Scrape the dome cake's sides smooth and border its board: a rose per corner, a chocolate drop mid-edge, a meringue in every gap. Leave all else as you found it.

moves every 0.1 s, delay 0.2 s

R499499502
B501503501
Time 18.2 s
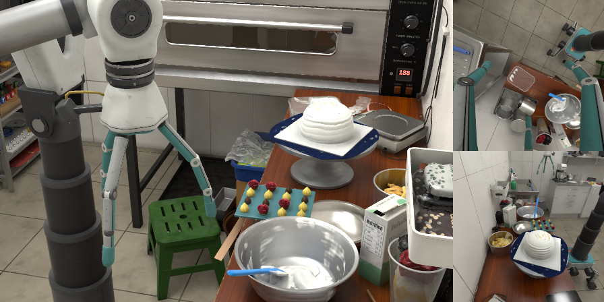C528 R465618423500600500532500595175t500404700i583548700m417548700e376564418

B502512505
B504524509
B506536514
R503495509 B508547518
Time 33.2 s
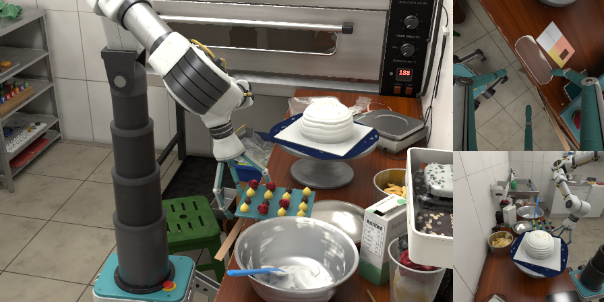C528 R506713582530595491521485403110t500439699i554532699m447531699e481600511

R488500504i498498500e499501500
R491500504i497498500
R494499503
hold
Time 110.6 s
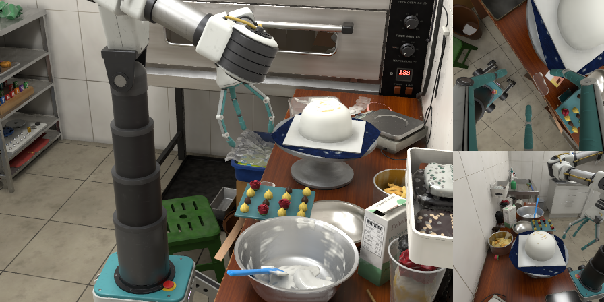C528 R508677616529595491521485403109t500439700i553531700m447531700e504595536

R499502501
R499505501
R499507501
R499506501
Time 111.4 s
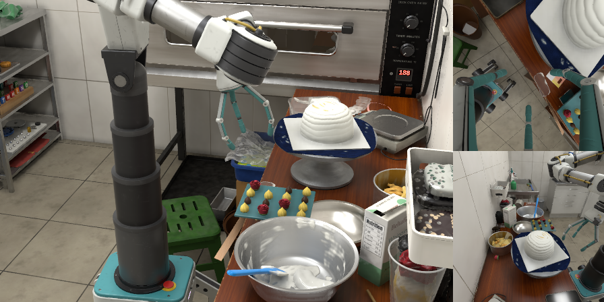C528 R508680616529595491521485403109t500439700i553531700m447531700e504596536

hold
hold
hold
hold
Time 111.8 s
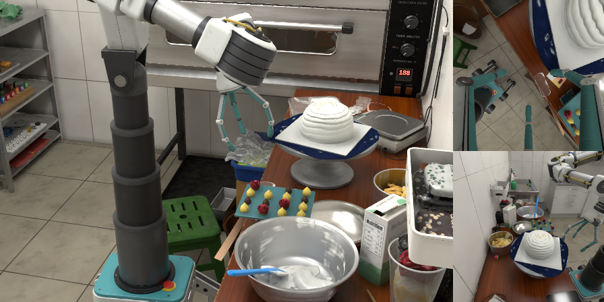C528 R508680616529595491521485403109t500439700i553531700m447531700e504597536

hold
hold
hold
hold
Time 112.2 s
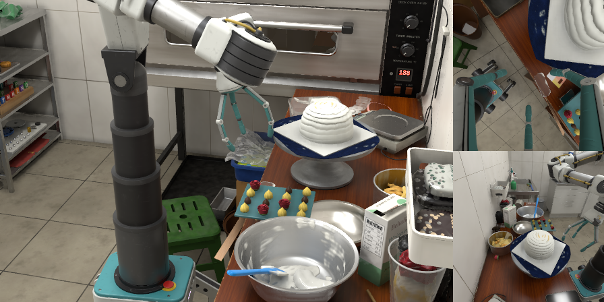C528 R508680616529595491521485403109t500439700i553531700m447531700e504597536

hold
hold
hold
hold
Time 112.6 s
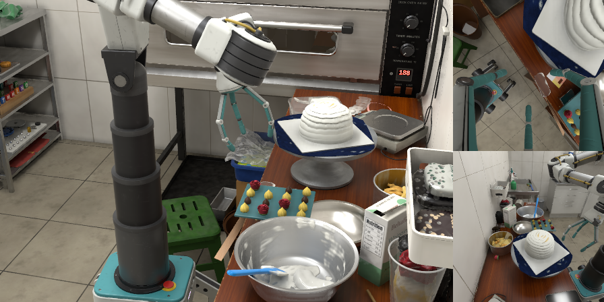C528 R508680616529595491521485403109t500439700i553531700m447531700e504597536

hold
hold
hold
hold
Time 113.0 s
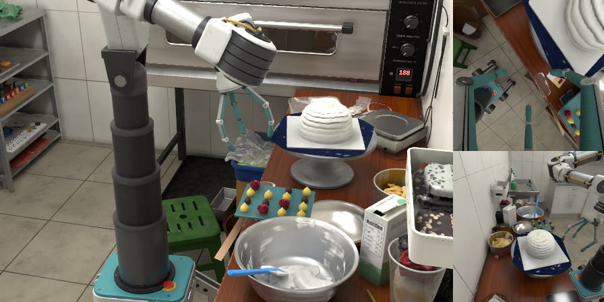C528 R508680616529595491521485403109t500439700i553531700m447531700e504597536

hold
hold
hold
hold
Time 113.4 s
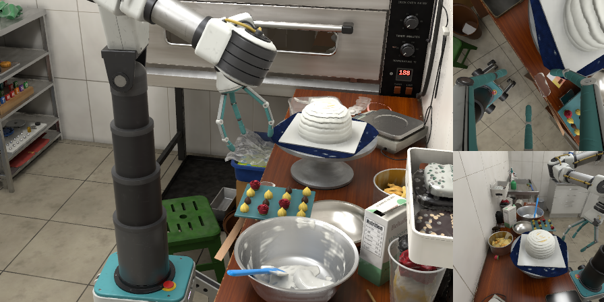C528 R508680616529595491521485403109t500439700i553531700m447531700e504597536

hold
hold
hold
hold
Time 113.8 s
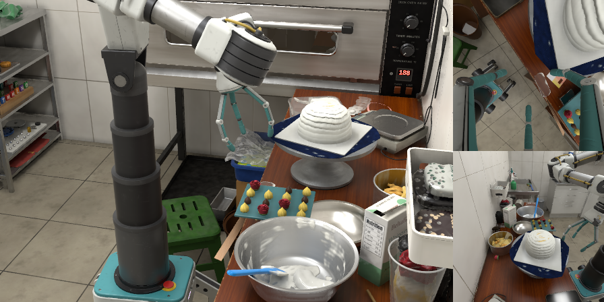C528 R508680616529595491521485403109t500439700i553531700m447531700e504597536

hold
hold
hold
hold
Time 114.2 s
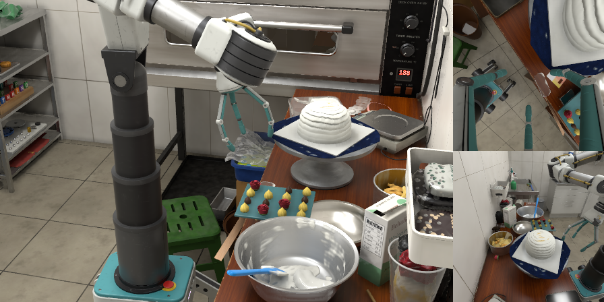C528 R508680616529595491521485403109t500439700i553531700m447531700e504597536

hold
hold
hold
hold
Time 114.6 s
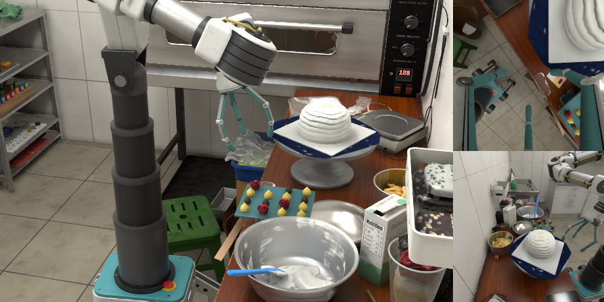C528 R508680616529595491521485403109t500439700i553531700m447531700e504597536

hold
R501491502
R503484503
R512484507500499499500
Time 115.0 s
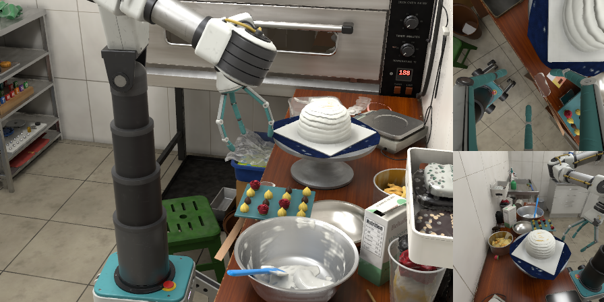C528 R508680616529595491521485403109t500439700i553531700m447531700e504597536

R521490511
R528496514
R531498515
R528500513
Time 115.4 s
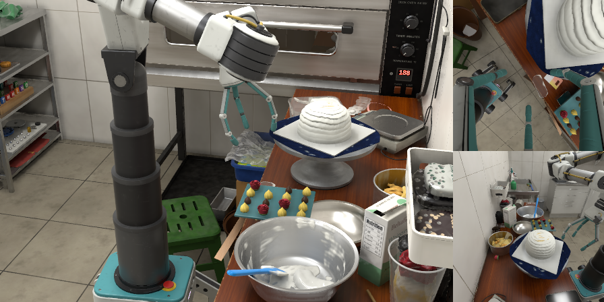C528 R511676617530595491521485403109t500439700i553531700m447531700e505594537

R522501511
R513502507
R506501504
hold
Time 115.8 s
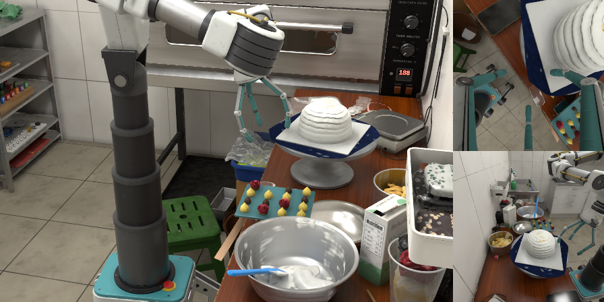C528 R521676621530595491521485404109t500439700i553531700m447531700e507593541

hold
hold
hold
hold
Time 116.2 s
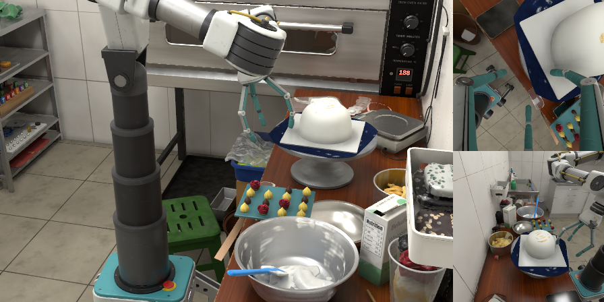C528 R522677622530595491521485404109t500439700i553531700m447531700e508593541

hold
hold
hold
hold
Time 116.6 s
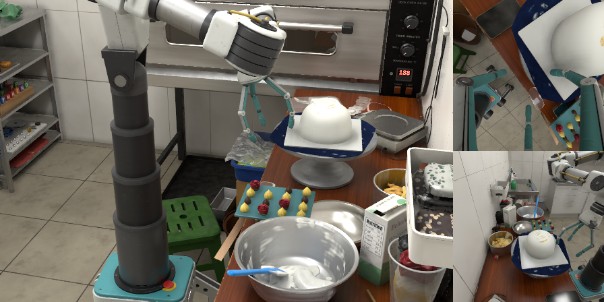C528 R522677622530595492521485403109t500439700i553531700m447531700e508593541

hold
hold
hold
hold
